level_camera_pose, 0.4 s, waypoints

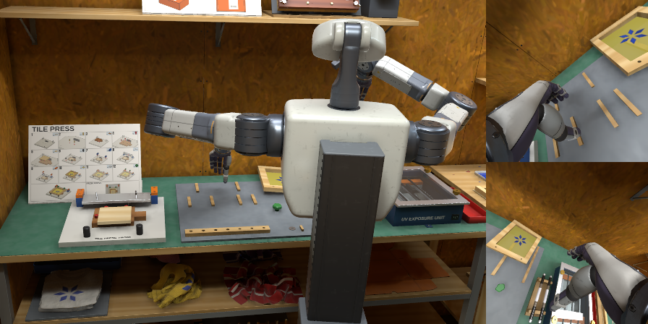R 411 463 1797, 0 100 0, 4 0 100, 96, tips 15 -12 123, 21 106 124, 4 106 125, -13 107 122, -28 104 102. L -45 754 1823, 0 100 0, 15 0 -99, 71, tips 15 -6 125, 21 -91 126, 4 -92 125, -13 -92 121, -28 -96 106. Base. Camera 869, 1 36 93, 100 -4 0
R603616699500600500504500600096t500500500i500500500m500500500r500500500l500500500 L489688706500600500515500401071t500500500i500500500m500500500r500500500l500500500 B500500500

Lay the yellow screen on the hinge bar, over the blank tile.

L514690713499600500512501401047t500490500i500514500m500515500r500513500l500518502
